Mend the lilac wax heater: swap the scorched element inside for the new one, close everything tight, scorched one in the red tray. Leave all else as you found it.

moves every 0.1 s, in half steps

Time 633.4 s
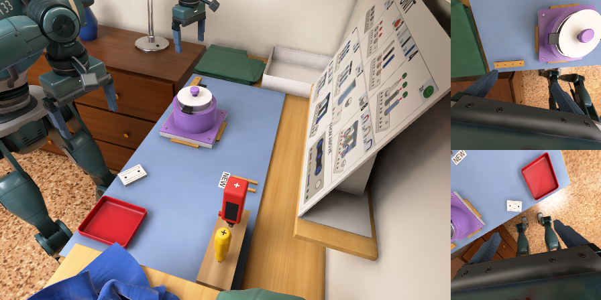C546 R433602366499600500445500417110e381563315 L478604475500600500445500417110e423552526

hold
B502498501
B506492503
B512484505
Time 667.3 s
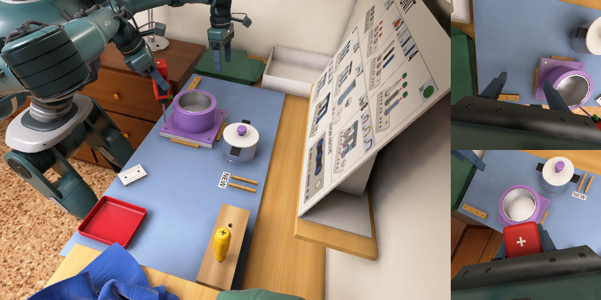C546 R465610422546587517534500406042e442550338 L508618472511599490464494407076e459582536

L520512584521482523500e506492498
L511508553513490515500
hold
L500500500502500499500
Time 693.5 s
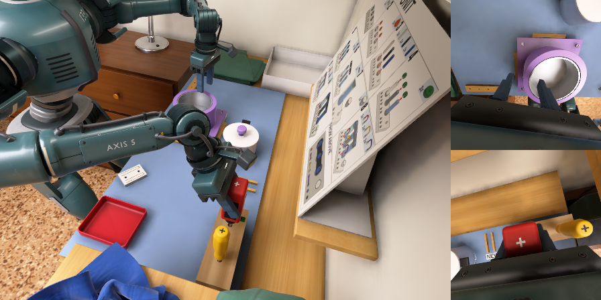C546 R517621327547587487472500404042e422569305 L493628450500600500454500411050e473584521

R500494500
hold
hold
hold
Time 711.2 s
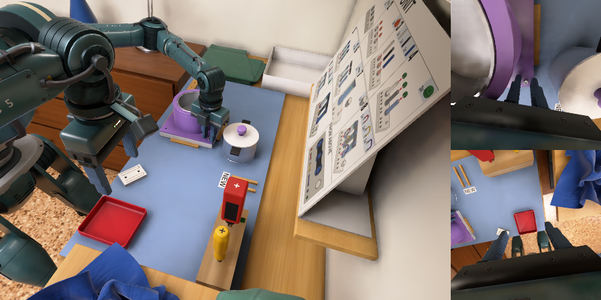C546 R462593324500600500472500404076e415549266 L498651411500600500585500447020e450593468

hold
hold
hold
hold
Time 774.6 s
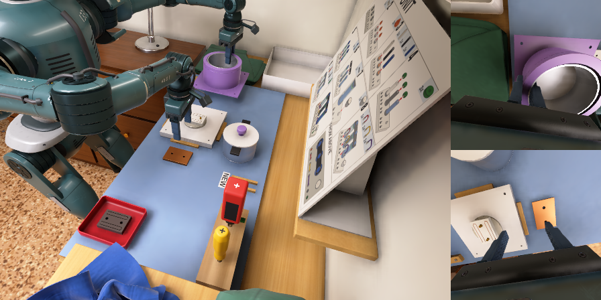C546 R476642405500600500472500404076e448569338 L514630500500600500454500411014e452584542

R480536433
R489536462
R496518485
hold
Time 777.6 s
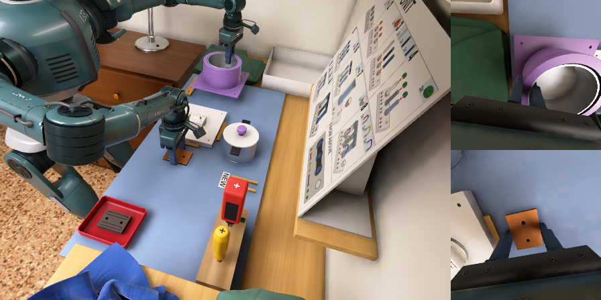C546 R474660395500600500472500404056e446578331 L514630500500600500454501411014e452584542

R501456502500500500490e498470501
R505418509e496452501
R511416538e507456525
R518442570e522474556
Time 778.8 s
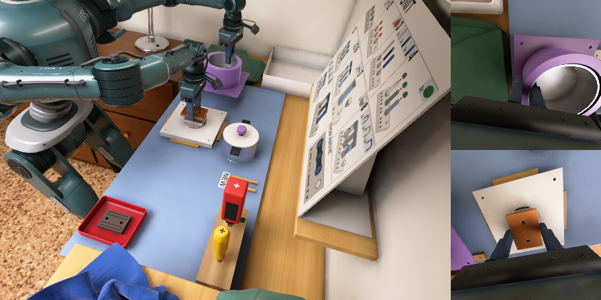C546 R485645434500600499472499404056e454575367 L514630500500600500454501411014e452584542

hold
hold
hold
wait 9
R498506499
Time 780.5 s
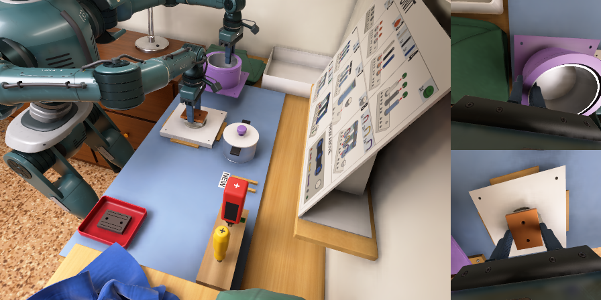C546 R484648434500600500472500404056e454577367 L514629500500600500454501411014e452584542

hold
R500512500
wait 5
R500504500
R500496500e498488501
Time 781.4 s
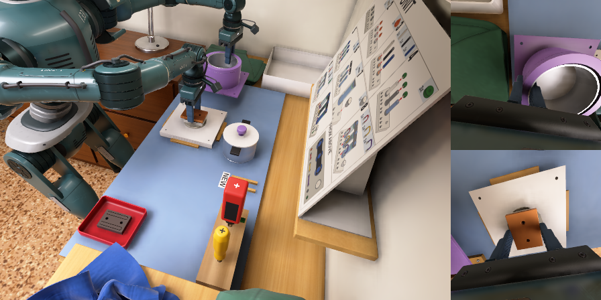C546 R484648434500600500472500404056e454577367 L514629500500600500454501411014e452584542

R500488500
R500480500
R500484500
hold
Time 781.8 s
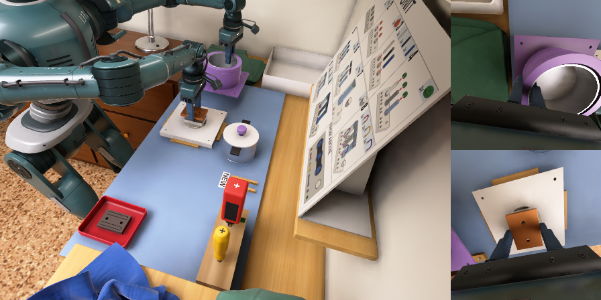C546 R484646434500600500472500404056e454574367 L514629500500600500454501411014e452585542

hold
hold
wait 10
R498504501
R496512501500498500500
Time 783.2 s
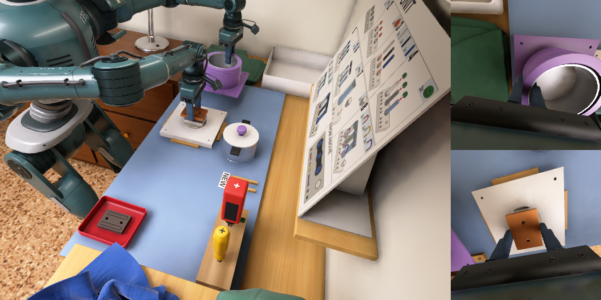C546 R484646434500600500472500404056e454575367 L514629500500600500454501411014e452585542

R498516501
R500514500
R500508500
hold
hold
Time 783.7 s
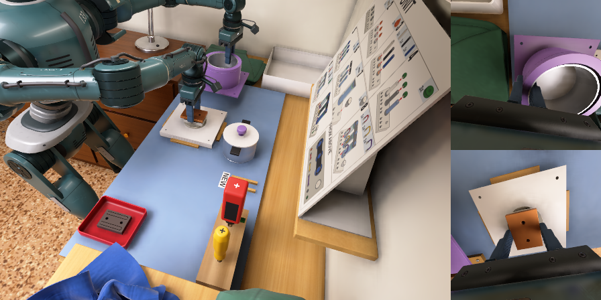C546 R484648434500600500473500404056e454576367 L514629500500600500454501411014e452585542

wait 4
R500500500
R500492500
R500484500
R498480501
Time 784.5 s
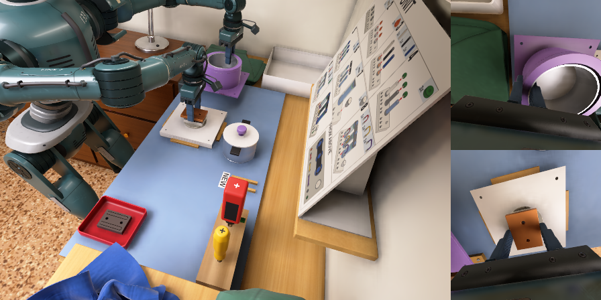C546 R484647434500600500473500404056e454575367 L514630500500600500454501411014e452585542

R498486501
hold
hold
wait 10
R500506500
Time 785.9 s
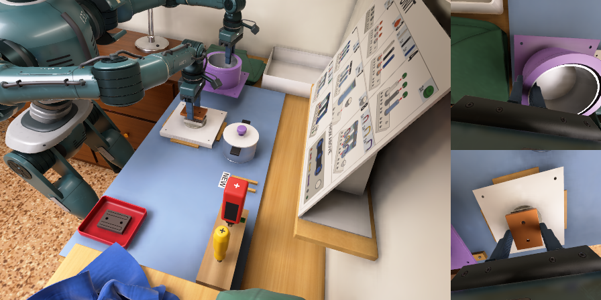C546 R484645434500600500473500404056e454575367 L514630500500600500454501411014e452585542

R502514499
R502516499
R500516500
hold
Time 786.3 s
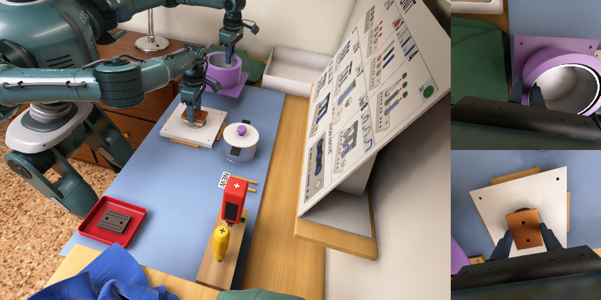C546 R485648434500600500473500404056e454577368 L514629500500600500454501411014e452585542

R496504501
hold
hold
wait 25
R496500501500500500514
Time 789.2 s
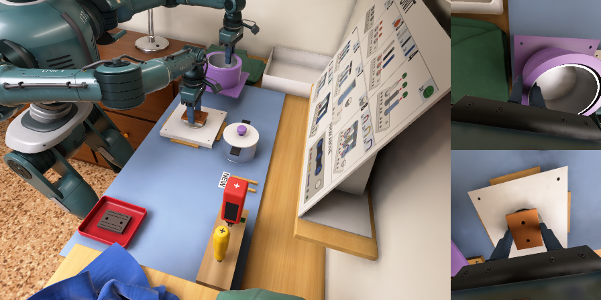C546 R485649434500600499473500404056e454577368 L514630500500600500454501411014e452585542

hold
hold
hold
R501494498500500500506 L499498498
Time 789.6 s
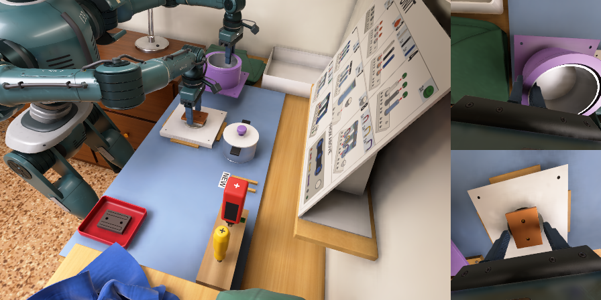C546 R484649434500600499473499404070e454577368 L514629500500600500454501411014e452585542

R499460488 L495498491
R497426476e495456470 L493498481
R497418453e492448452 L486496465
R496424435e488454437 L477498448
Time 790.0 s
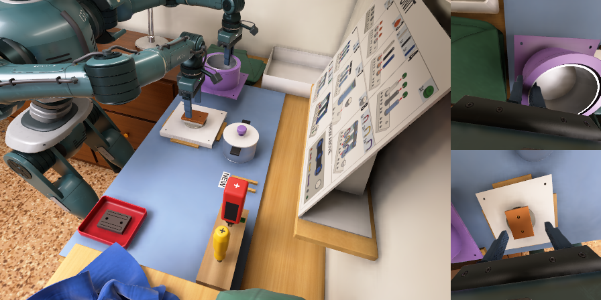C546 R484637429500600499473500404076e453569361 L512629496501600500454501411014e453584541

R493428427e481458428 L469498430
R495428426e478462431 L463498417499498502500
R495428426e475464434 L461496409
R495430426e472466439 L461496407
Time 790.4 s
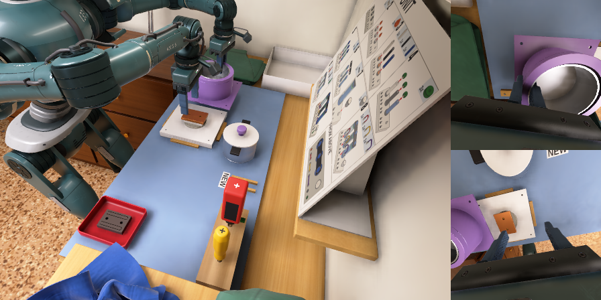C546 R483623415500600500473500404076e449561346 L506630482500600501455501411014e459585537

R495430426e468466441 L459498403498500501500
R493430427e465468444 L460498405
R493428427 L461502407
R495430426 L463508415498500501500
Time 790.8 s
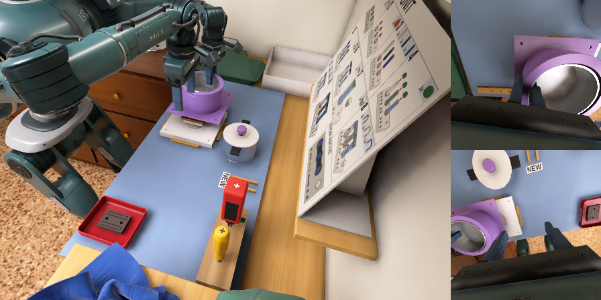C546 R481605397500600500473500404076e441554334 L496630459500600501455501411014e468587527

R495428426 L471520437
R494434431 L483530461
R497460459 L491528482
R500488485 L496522495
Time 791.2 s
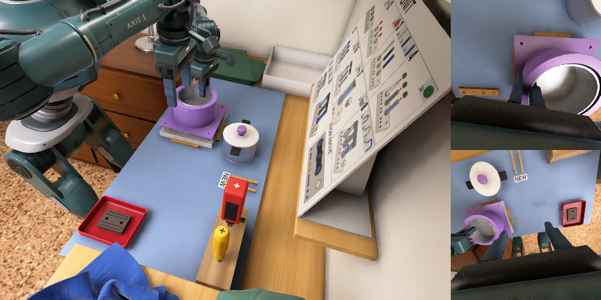C546 R480593384500600500473500404076e435550325 L492635449500600501455501411014e473590521

R500500500
hold
L500498500
hold
hold
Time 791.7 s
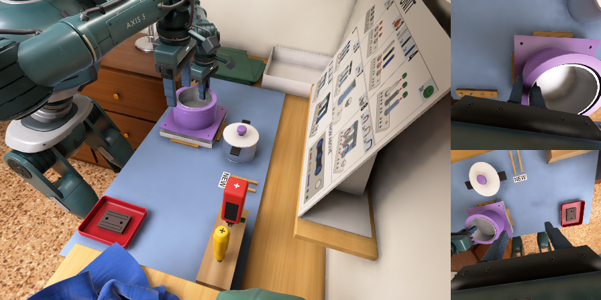C546 R480593383500600500473500404076e435550326 L492637449500600500455500411014e473591521

hold
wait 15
L500504500498498501500
L498510501
L498514501
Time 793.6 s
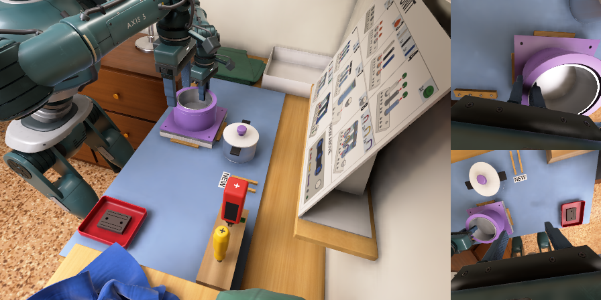C546 R480593383500600500473500404076e435550326 L492639449500600500456500410014e472591521

L499512498
L499510498
L500510500
hold
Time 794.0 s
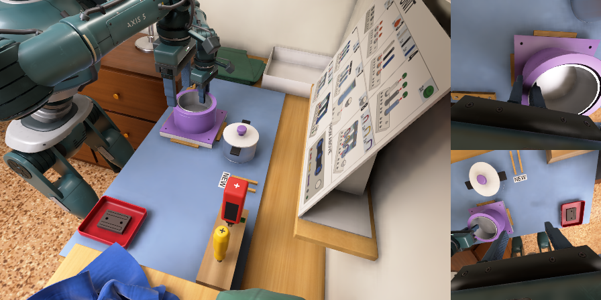C546 R480592383500600500473500404076e435550326 L492641449500600499456500410014e472592521

hold
hold
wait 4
L500502500500500500537
hold
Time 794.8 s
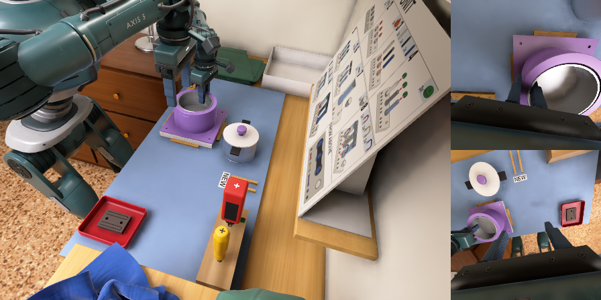C546 R480593383500600500473500404076e435550326 L492641449500600500456500410018e472592521

hold
hold
hold
hold
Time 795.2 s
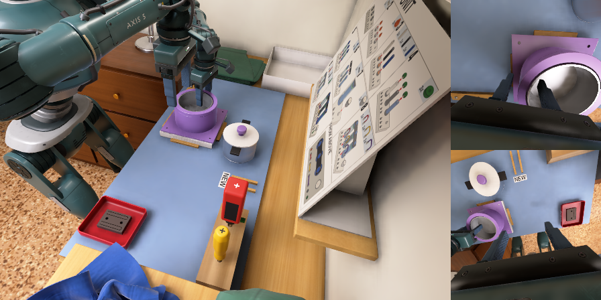C546 R480593383500600500473500404076e435550326 L492641449500600500456500410051e472592521

hold
L500484500e502488499
L500458500e505474496
L500438500e507474494
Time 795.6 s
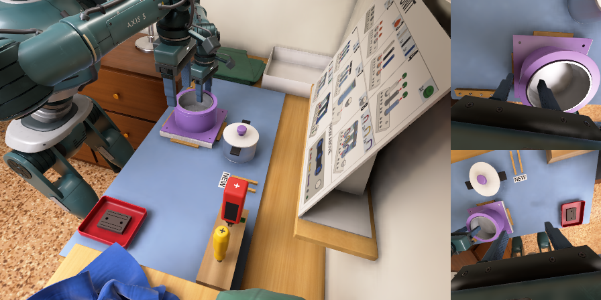C546 R480593383500600500473500404076e435550326 L492635449500600500456500410051e472590521

L499434498e507476494
L500452500
L500480500
hold
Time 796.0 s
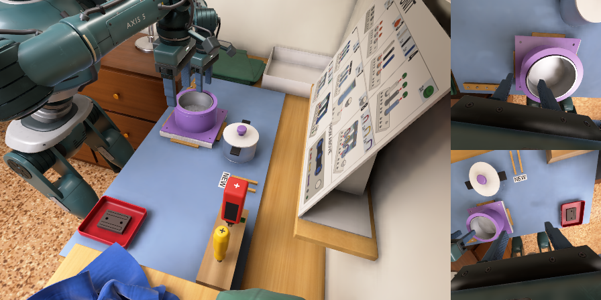C546 R480593383500600500473500404076e435550326 L492627449500600500456500410051e473586521

hold
L501504502
L501516504500502500500
L502532506500504500500
L501540504
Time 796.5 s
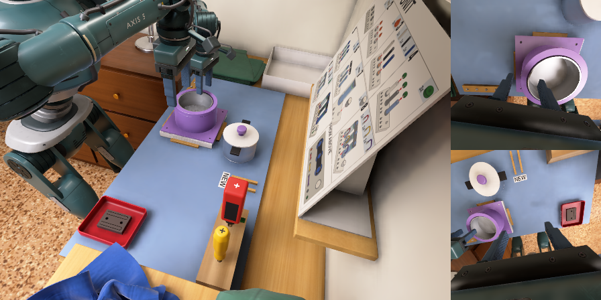C546 R480593383500600500473500404076e435550326 L492631450500600500455500411051e473587521

L501542502
L500542500
L500540500
L500524500
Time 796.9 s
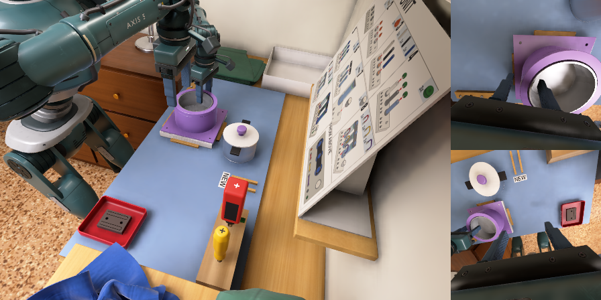C546 R480593383500600500473500404076e435550326 L492639450500600500454500411051e472591522

L500508500
hold
L500500500500500500460
L500500500500500500460
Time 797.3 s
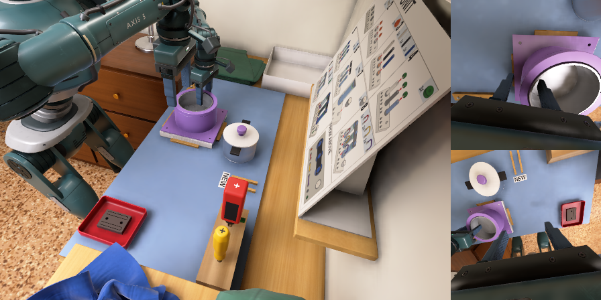C546 R480593383500600500473500404076e435550326 L492641450500600500454500411050e472592522

L500500500500500500460
L500500500500500500460
hold
hold
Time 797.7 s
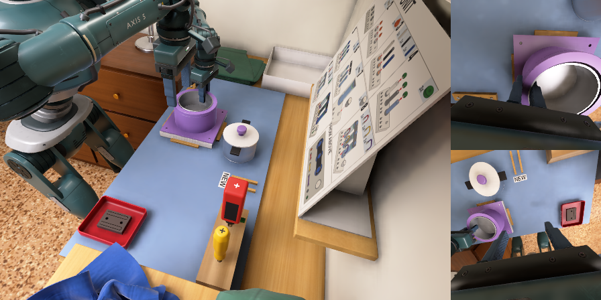C546 R480593383500600500473500404076e435550326 L492641450500600500454500411014e472592522

hold
hold
hold
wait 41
L500498500
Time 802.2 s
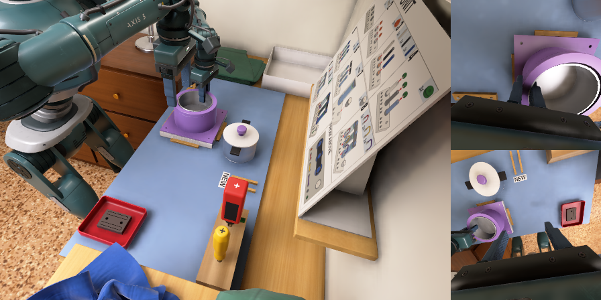C546 R480593383500600500473500404076e435550326 L492641450500600500455500411014e472592522

L500488500
L500478500
L500480500
hold
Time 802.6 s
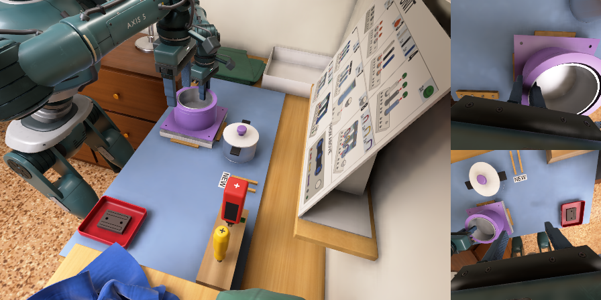C546 R480593383500600500473500404076e435550326 L492638450500600500454500411014e472591522

hold
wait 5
L499494498
L499490498
L500490500
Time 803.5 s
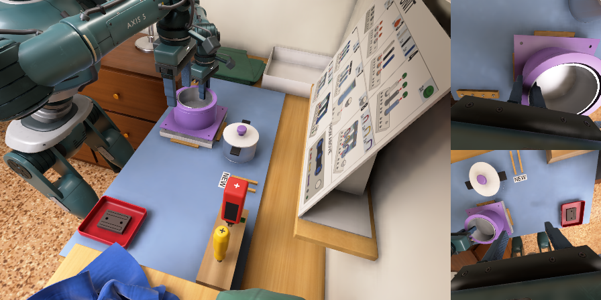C546 R480593383500600500473500404076e435550326 L492637450500600500454500411014e472590522

L500494500
hold
hold
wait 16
L499502496
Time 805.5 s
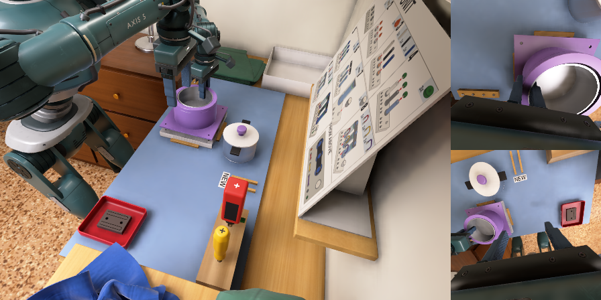C546 R480593383500600500473500404076e435550326 L492637450500600500454500411014e472590522

L498504492500498500500
hold
hold
L498498501
hold
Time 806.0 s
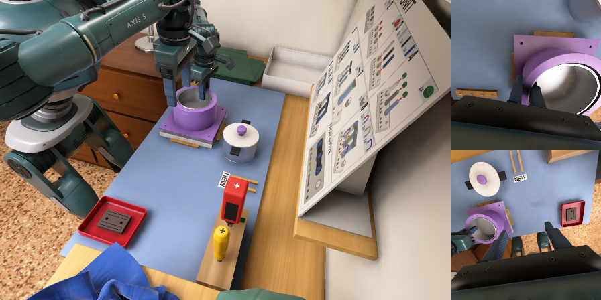C546 R480593383500600500473500404076e435550326 L492637449500600501455501411014e473590521

hold
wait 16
L499502498
L499506498498498501500
L500510500
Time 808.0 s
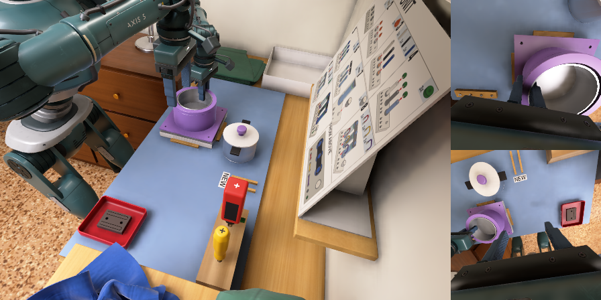C546 R480593383500600500473500404076e435550326 L492638449500600501456501410014e473591521

L500510500
L500510500
L499510498
hold
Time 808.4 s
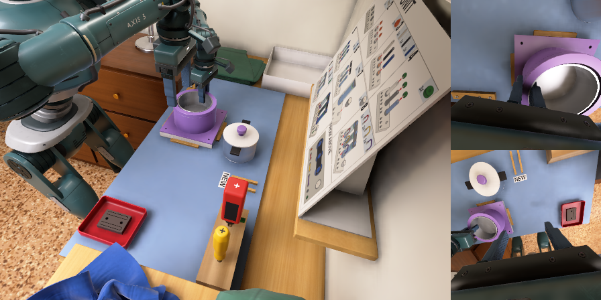C546 R480593383500600500473500404076e435550326 L492641449500600500456500410014e472592521

hold
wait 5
L498502501500500500536
hold
hold
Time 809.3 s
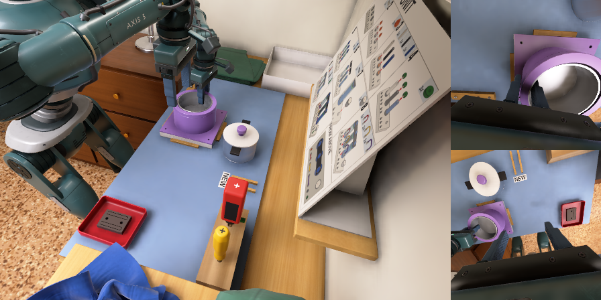C546 R480593383500600500473500404076e435550326 L491641449500600500456500410026e472592521

hold
hold
hold
L502492499
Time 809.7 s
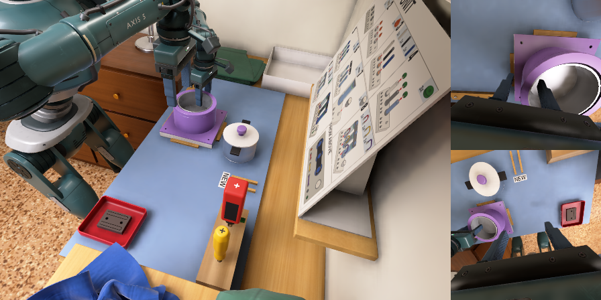C546 R480593383500600500473500404076e435550326 L491641449500600500456500410050e472592521

L502466499
L500444500
L500436500
L500444500e505472496
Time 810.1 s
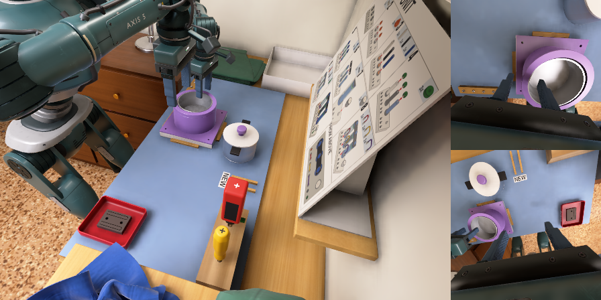C546 R480593383500600500473500404076e435550326 L491633449500600500456500410050e473589521

L500468500
hold
L500500500
hold
B500499500
